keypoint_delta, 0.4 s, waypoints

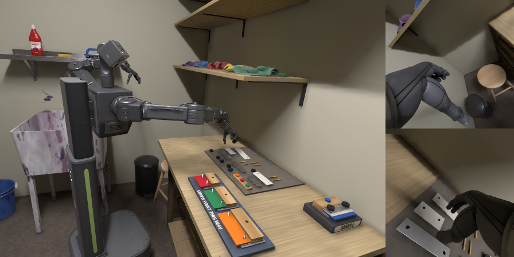R 257 466 1195, 1 100 0, 94 -1 33, 49, tips 13 9 104, 20 70 105, 5 70 105, -8 34 56, -18 33 50. L -451 187 1631, 0 100 0, -79 0 -62, 81, tips 13 10 103, 18 -89 104, 3 -90 105, -11 -90 102, -24 -88 86. Base. Camera 559, 2 31 95, 100 -6 0

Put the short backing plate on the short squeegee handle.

R514546530508500503500499498t500500500i500500500m500500500r500500499l500500499 L499500500501501501501500501 B500500500
